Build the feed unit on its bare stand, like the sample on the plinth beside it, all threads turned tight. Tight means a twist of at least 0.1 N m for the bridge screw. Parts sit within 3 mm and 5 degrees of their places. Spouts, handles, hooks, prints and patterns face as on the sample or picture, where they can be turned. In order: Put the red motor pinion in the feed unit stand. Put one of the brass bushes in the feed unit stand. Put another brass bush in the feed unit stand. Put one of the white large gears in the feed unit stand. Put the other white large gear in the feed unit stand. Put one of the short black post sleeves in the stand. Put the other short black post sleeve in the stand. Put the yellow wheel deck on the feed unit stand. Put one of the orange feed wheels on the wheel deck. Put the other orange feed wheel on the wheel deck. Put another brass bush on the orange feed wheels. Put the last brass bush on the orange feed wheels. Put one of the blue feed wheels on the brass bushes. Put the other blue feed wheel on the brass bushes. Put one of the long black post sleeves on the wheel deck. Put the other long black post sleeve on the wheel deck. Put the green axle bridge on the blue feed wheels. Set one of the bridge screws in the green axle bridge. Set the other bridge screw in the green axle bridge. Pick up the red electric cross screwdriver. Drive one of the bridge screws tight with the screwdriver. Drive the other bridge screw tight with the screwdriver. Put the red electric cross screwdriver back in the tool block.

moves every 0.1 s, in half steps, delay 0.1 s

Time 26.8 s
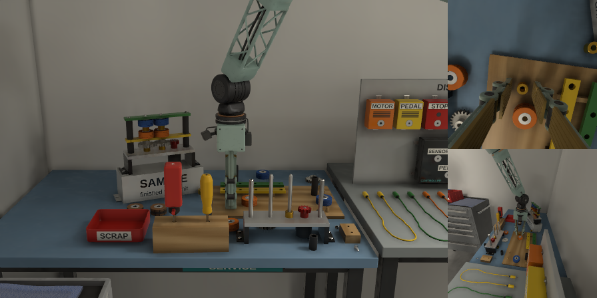C517 R505638585500600500500500600042e551460529

R500500500
hold
R500500500500500500469
hold
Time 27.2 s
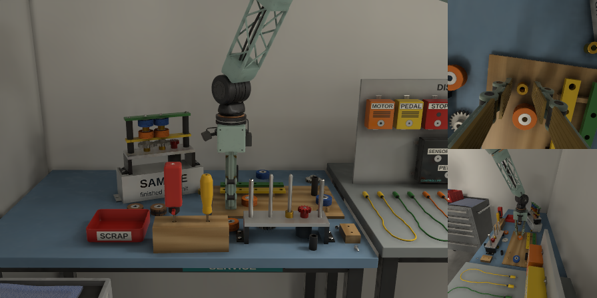C517 R505638585500600500500500600042e551459529

R500500500
hold
hold
hold
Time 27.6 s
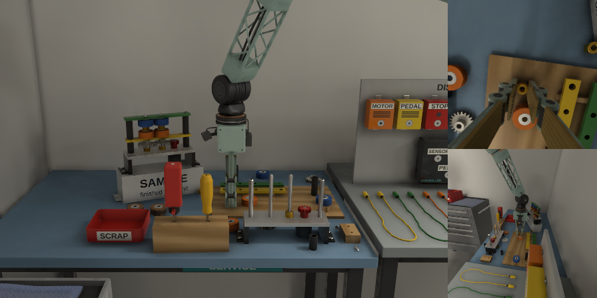C517 R505638585500600500500500600021e551459529

hold
hold
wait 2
R500480500
R500456497
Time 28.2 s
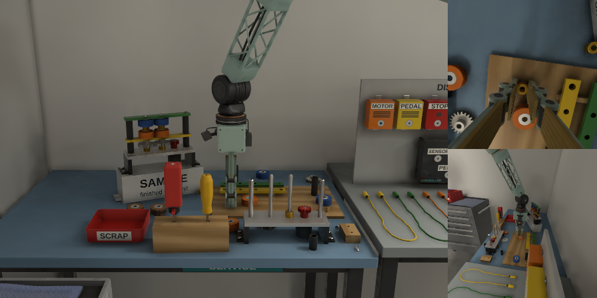C517 R505637585500600500500500600020e552458529

R505424490
R510408482
R521402464
R528408446
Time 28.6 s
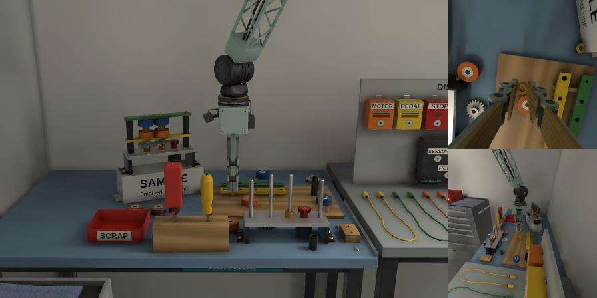C517 R507618580499600501500499600020e556441523

R536420433
R540428426
R543436421
R545440416
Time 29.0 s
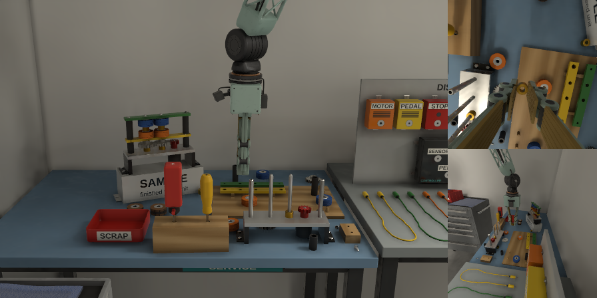C517 R515602565498600502500498600020e561421512

R548446414
R548454411
R546466412
R543480421
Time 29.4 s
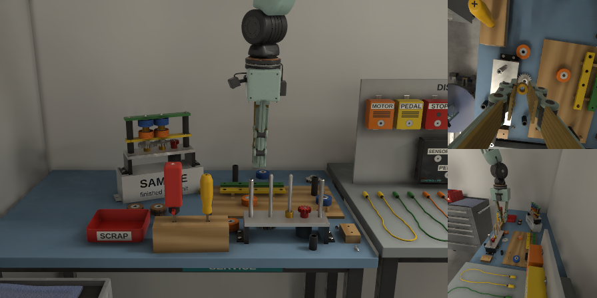C517 R525592546498600502500498600020e567405501

R531498443
R518514467
R507514487
hold
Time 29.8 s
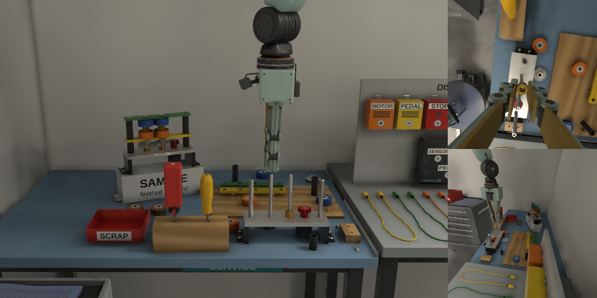C517 R530593538500600500500500600020e567403499

hold
hold
R500510500
R500518500
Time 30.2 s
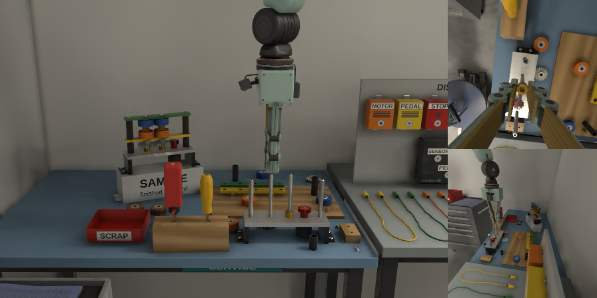C517 R530594538500600500500500600020e567403499

R499524501
R500528500
R500548500
R500570500
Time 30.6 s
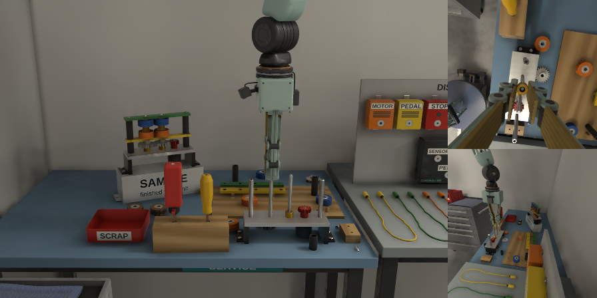C517 R530601538500600500500500600020e564409503

R500586500
R500586500
R500576500
R500560500
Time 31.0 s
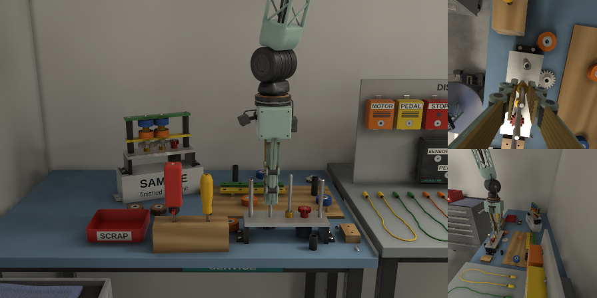C517 R530619538500600500500500600020e557423510

R500540500
R500526500
R500514500
hold
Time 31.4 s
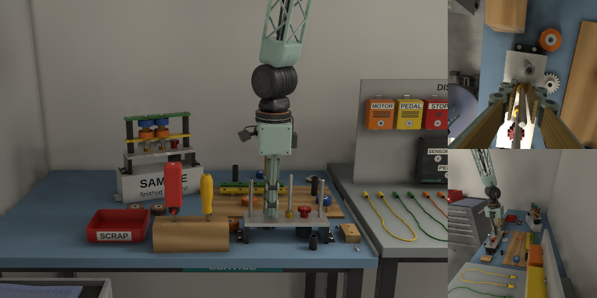C517 R530625538500600500500500600020e555428512

hold
R500504500500500500513
hold
hold
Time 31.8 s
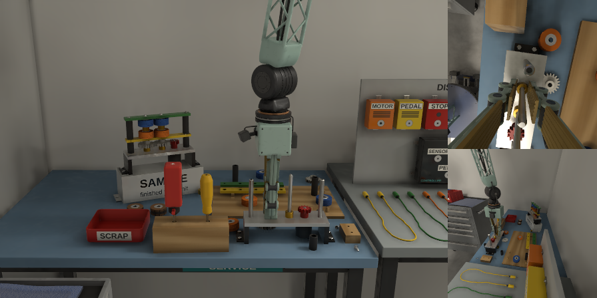C517 R530625538500600500500500600033e554428512

hold
R500492500
R500476500
R501448499
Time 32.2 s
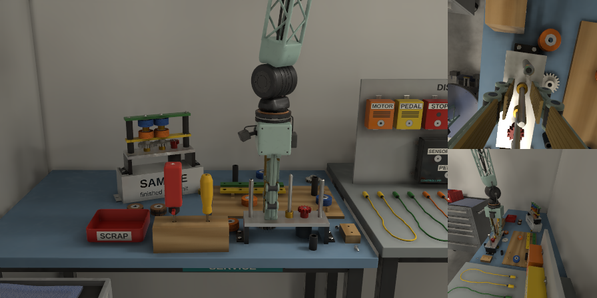C517 R530623538500600500500500600034e555426512

R501418499
R500400500
R499394501
R499402501499504499500
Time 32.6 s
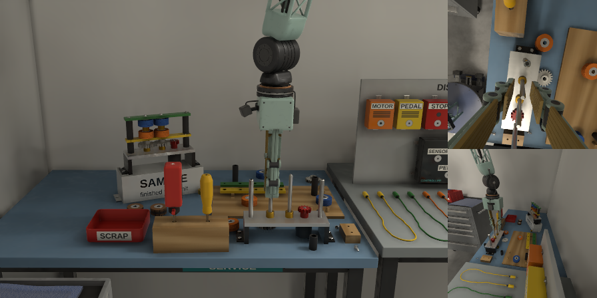C517 R530603538499600501500499600034e563410503

R500418503499512499500
R498442507499520499500
R500470511497528500500
R500490514497534500500
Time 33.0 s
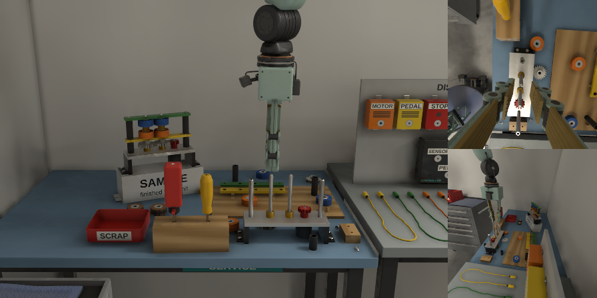C517 R530590539499600501514500599034e569401498

R498496516499536499500
R500498514500536500508
R501500513500536500500
R500500514500536500500
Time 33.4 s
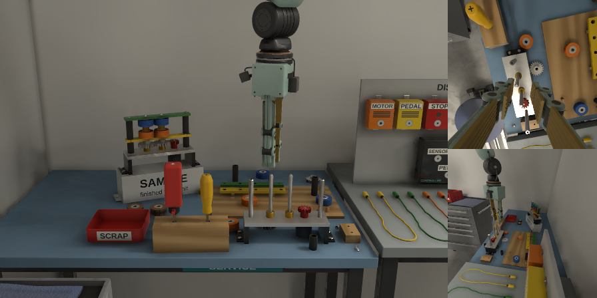C517 R530590542500600500541500591042e570402500

R498500516500536500500
R500502514500534500500
R501504513500534500500
R500506511501536499500
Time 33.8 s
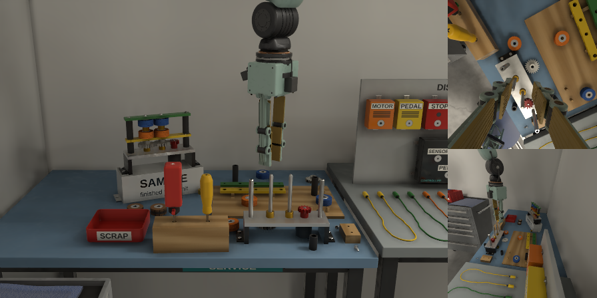C517 R530590545500600500564501577042e570403501

R500506511501536499500
R498506513500534500500
R500508514500534500500
R500510514501536501500
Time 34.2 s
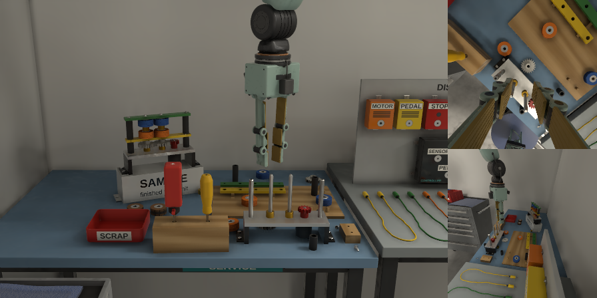C517 R530591548500600500582500557042e569405503

R500510514501536501500
R501512513500534500500
R501514513500534500500
R498520513500536500500
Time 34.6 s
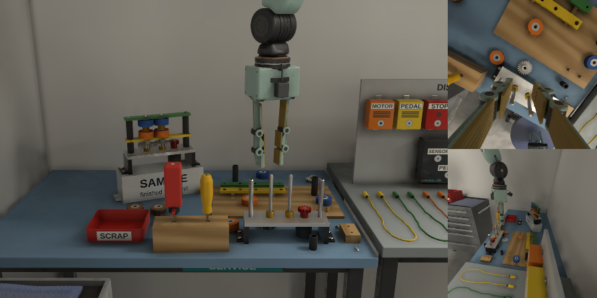C517 R530594551500600500594500533042e569407506

R500522514500536500500
R500532514503534500500
R501544513503534500500
R500564508501528501500
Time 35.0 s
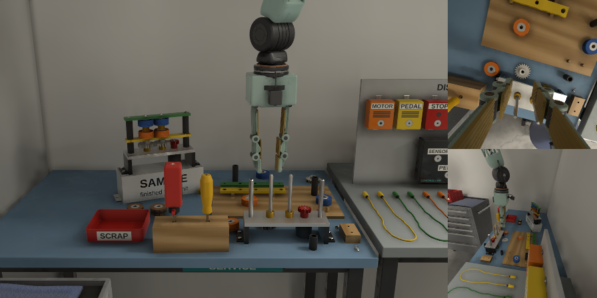C517 R530601553500600500600500507042e567413510

R498588507500516500500
R500598503
R499594501
R501576499
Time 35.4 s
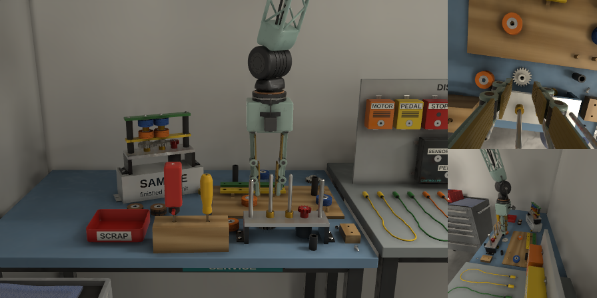C517 R530621554501600499600499499042e560428518

R500552500
R500528500503500503500
R500512500
hold
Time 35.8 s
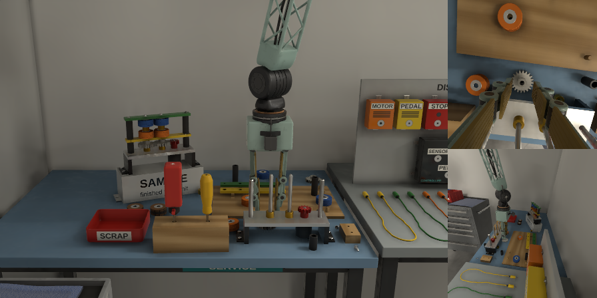C517 R530629554500600500600500499042e558434521

hold
hold
R500508500
R500520500
R500534500
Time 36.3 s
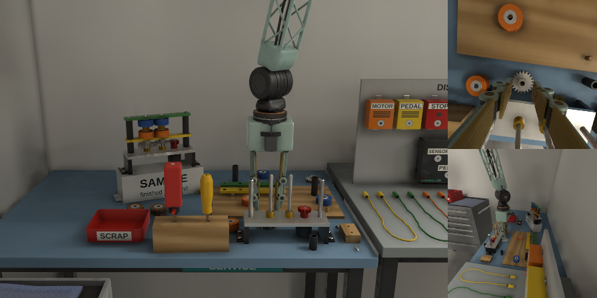C517 R530630554500600500600500499042e558436521

R500538500
R500534500
R499522501
R500510500
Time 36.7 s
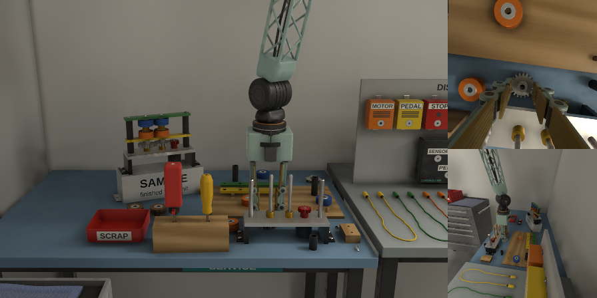C517 R530637555500600500600500499042e556442524

hold
hold
hold
hold
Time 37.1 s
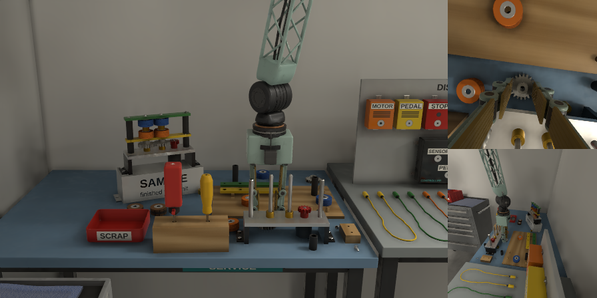C517 R530638555500600500600500500042e556442524

R500500500500500500469
hold
hold
hold
hold
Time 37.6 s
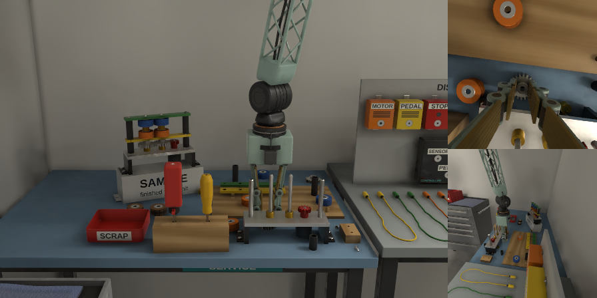C517 R530638555500600500600500500021e556442524

hold
hold
hold
R500486503
R500466508
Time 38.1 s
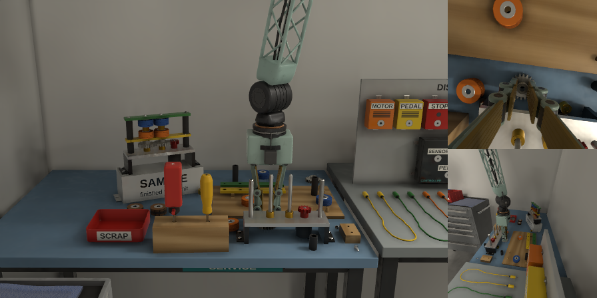C517 R530638555500600500600500500020e556441524

R501436507
R500412503
R500396500
R499394499499498499500
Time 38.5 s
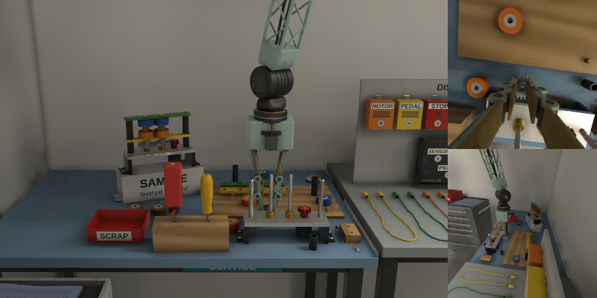C517 R530622556499600501600501499020e562427518

R502396496497492497500
R504398493497486497500
R507416490499476499500
R510440488499468499500
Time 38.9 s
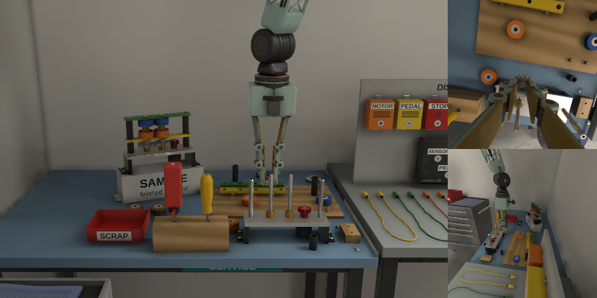C517 R530600555499600501600501507020e569411509

R512460483499464499500
R510468485499464499500
R510476485499464499500
R512482483499464499500
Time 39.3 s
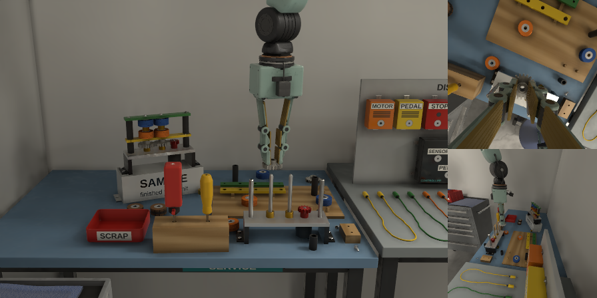C517 R533591551499600501594500534020e572404505

R512486483499464499500
R510488485499464499500
R510490485499464499500
R512492483500464500500
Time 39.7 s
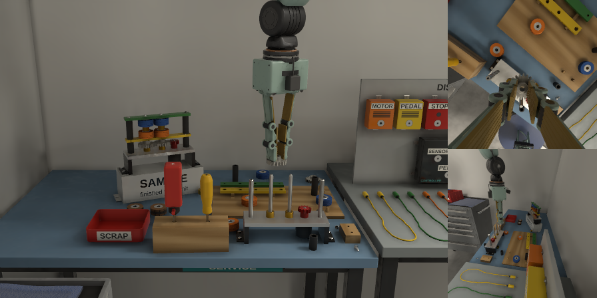C517 R535588548500600500581500558020e574401502

R513494485500464500500
R513496485499464499500
R512498483499466499500
R510498485499464499500
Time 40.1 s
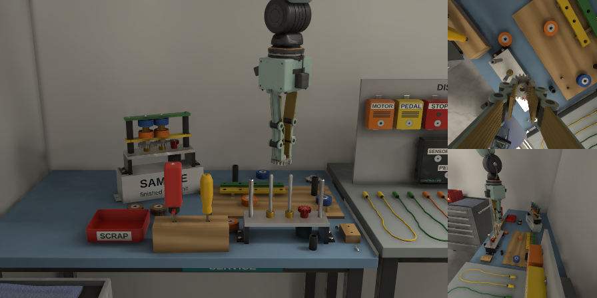C517 R538587545500600501562500578020e575398500

R510500485499464499500
R512502483499464499500
R512504483500464500500
R510506485500466500500
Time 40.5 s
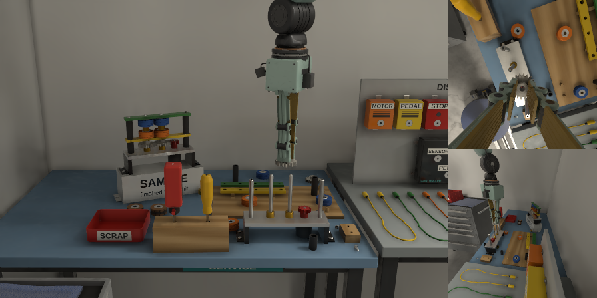C517 R540587541500600500538500592020e576397499

R512508486500468500500
R510512488499470499500
R507514490499478499500
R504514493500486500500
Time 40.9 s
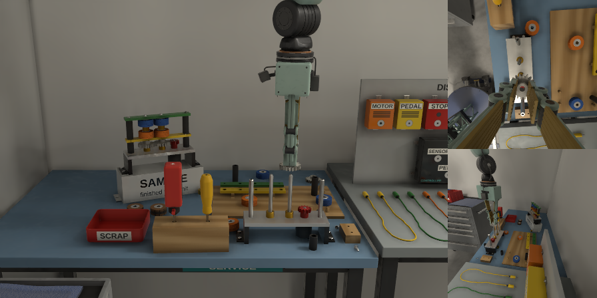C517 R543589538500600500516500599020e575398500

R503508497
R501502499
hold
hold
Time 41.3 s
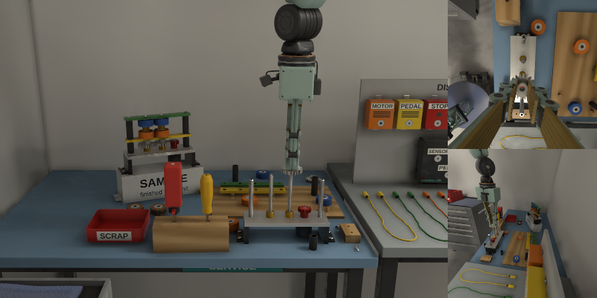C517 R543591537500600500512500599020e575399500

R499506501
R499514501
R499520501499498501500
R500524500
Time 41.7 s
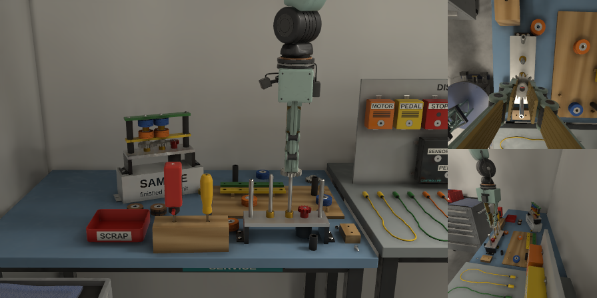C517 R543593538500600500511500599020e574401502

R500540500500500500500
R500558500
R500572500
R500574500
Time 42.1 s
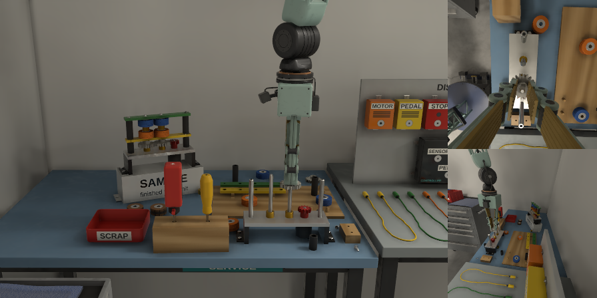C517 R543605538500600499511501599020e569409508

R500564500
R500550500
R500530500
R500518500
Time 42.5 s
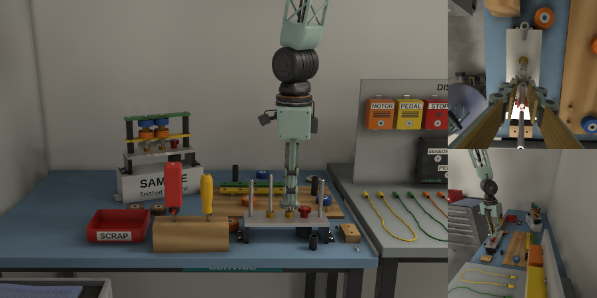C517 R543616538500600500511500599020e564418513

R500514500
R500514500
hold
hold
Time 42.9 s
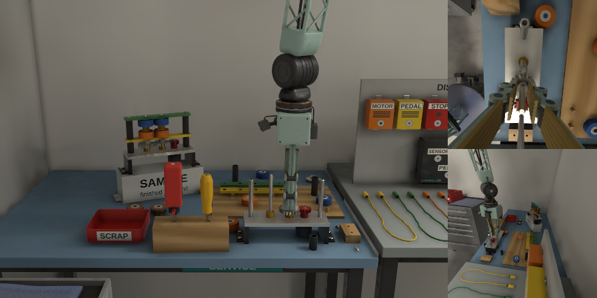C517 R543619538500600500511500599020e563420514

R500502500500500500513
hold
R500502500
hold
